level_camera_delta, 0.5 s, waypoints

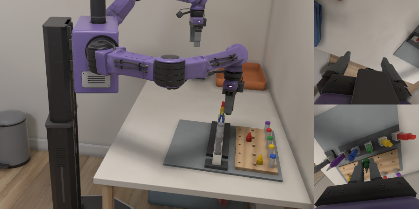R 296 550 1316, 0 100 -1, 35 1 94, 20. L 198 403 1794, 0 100 0, 11 0 -99, 94. Base. Camera 1506, 1 38 92, 100 -4 0

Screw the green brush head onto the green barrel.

R481499522501472500480 L500501500 B499500501
